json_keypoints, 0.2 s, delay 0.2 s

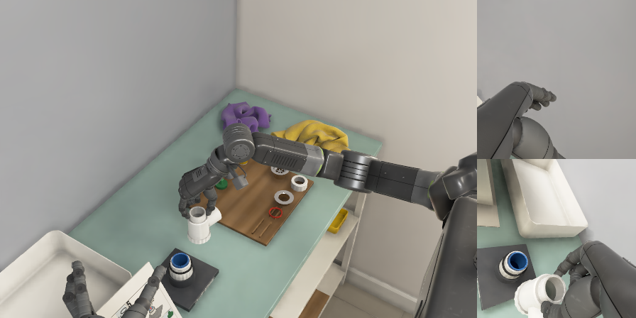R 604 -134 184, 0 0 -100, 77 64 0, 21, tips 15 21 124, 15 70 125, 7 45 63, -10 42 56, -22 42 51. L 484 280 520, 42 -89 17, -90 -43 -1, 96, tips 15 12 123, 21 -106 124, 4 -106 125, -13 -107 122, -28 -104 102. Base. Camera 139 614 1142, 32 -68 -66, -90 -44 2
{"right": {"points": [604.2, -133.4, 304.4, 588.4, -147.1, 184.4, 620.1, -120.8, 184.3], "thumb": [15.1, 21.4, 124.1], "index": [14.8, 70.3, 125.2], "middle": [6.5, 44.7, 62.5], "ring": [-10.4, 41.9, 56.3], "little": [-21.8, 41.6, 51.3]}, "left": {"points": [434.0, 386.8, 499.8, 431.8, 255.0, 519.7, 536.7, 304.6, 521.2], "thumb": [15.0, 12.0, 123.1], "index": [21.1, -105.6, 124.2], "middle": [4.0, -106.2, 125.3], "ring": [-12.6, -106.9, 121.5], "little": [-28.1, -104.4, 102.2]}, "base": [0.0, 0.0, 0.000]}

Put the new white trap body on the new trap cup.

{"right": {"points": [607.1, -91.0, 312.4, 600.4, -101.9, 192.3, 614.3, -79.8, 192.4], "thumb": [16.0, 38.9, 120.1], "index": [17.1, 53.4, 121.1], "middle": [6.5, 44.7, 62.4], "ring": [-10.6, 42.1, 56.2], "little": [-21.1, 40.7, 52.0]}, "left": {"points": [434.1, 387.0, 499.6, 431.8, 255.3, 519.6, 536.7, 304.8, 521.2]}}
